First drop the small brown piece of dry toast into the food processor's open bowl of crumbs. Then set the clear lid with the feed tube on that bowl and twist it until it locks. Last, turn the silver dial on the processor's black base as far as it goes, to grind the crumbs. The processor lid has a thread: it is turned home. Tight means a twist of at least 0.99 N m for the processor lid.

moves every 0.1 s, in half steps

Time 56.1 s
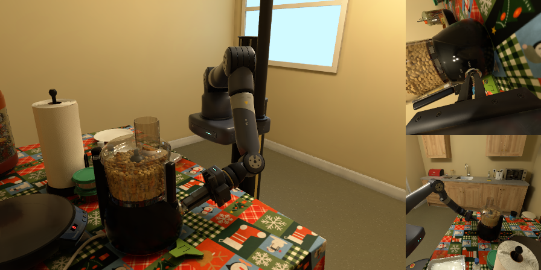C519 R488614420417533454528594518008e528525492

R500494500492502498516
hold
R500496500494502499500
R501500502
R502500503
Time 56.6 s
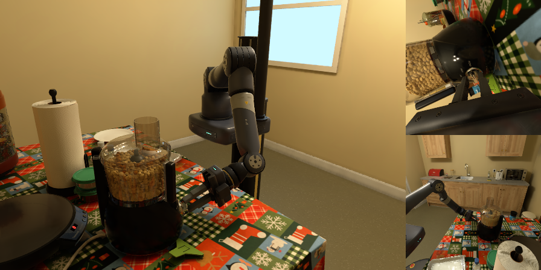C519 R488614420417532454528595515024e528525492

R511494510
R524488515500500500514
R537478521
R542470525500500500526
R541464523
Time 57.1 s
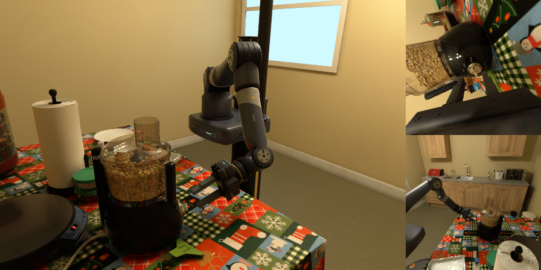C519 R496610424417532454528595515046e533520495

R537462521500500500523
R535458520
R535454520500500500515
R528462518
R520468513
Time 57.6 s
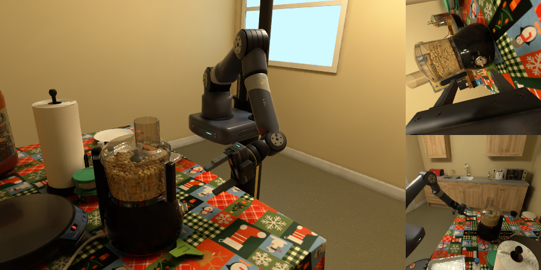C519 R506599429417532454529595515077e538510500

R511482510
R505492504
hold
hold
hold
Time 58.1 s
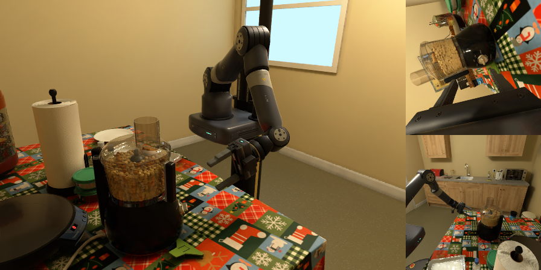C519 R507597430417532454529595515077e539509502

hold
R498498501
R497500499
hold
hold
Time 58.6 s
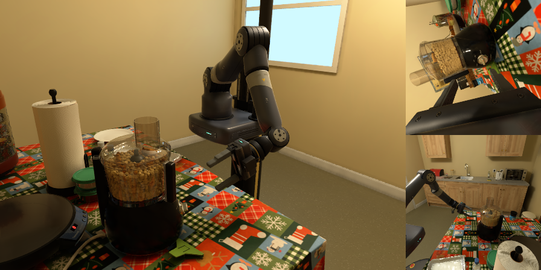C519 R507597430417532454529595515077e539509502

hold
R499498503
hold
hold
hold
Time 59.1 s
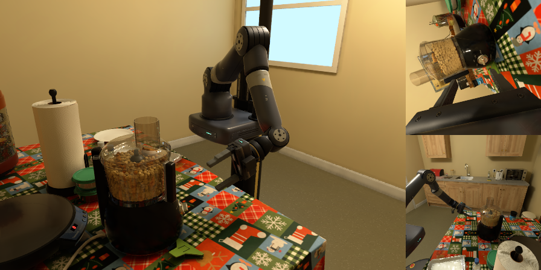C519 R507597430417532454529595515077e539509502

hold
hold
hold
hold
hold
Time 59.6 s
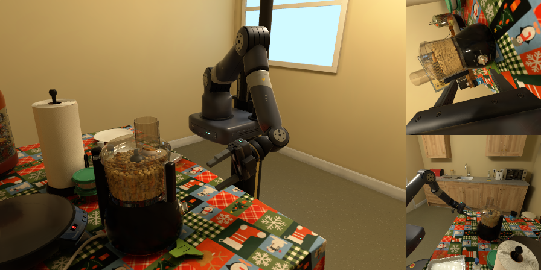C519 R507597430417532454529595515077e539509502

hold
hold
hold
hold
hold
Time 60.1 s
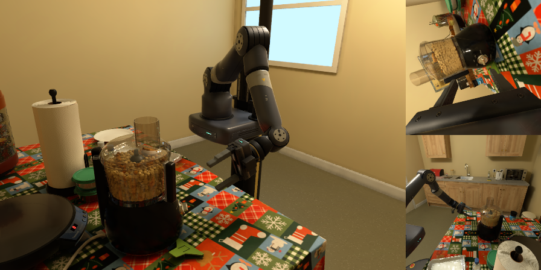C519 R507597430417532454529595515077e539509502

hold
hold
hold
hold
hold
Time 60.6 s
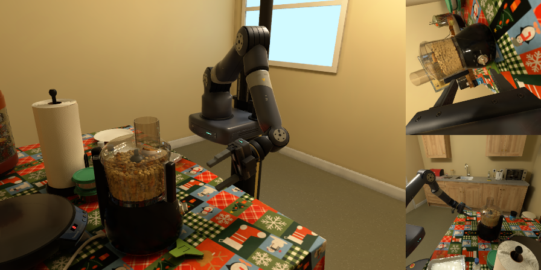C519 R507597430417532454529595515077e539509502

hold
hold
hold
hold
hold
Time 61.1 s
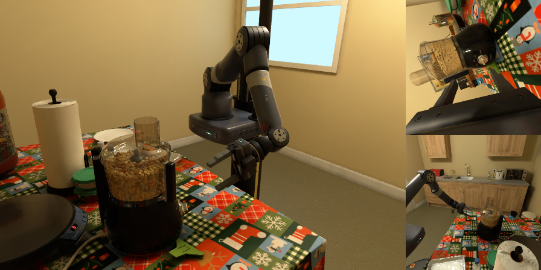C519 R507597430417532454529595515077e539509502

hold
hold
hold
hold
hold
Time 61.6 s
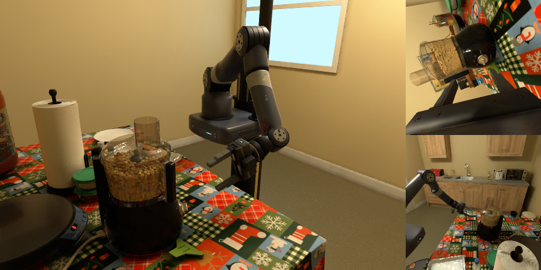C519 R507597430417532454529595515077e539509502

hold
hold
hold
hold
hold
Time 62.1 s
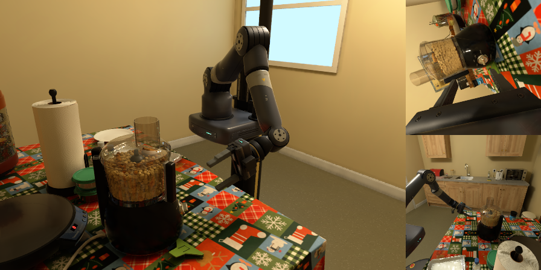C519 R507597430417532454529595515077e539509502

done
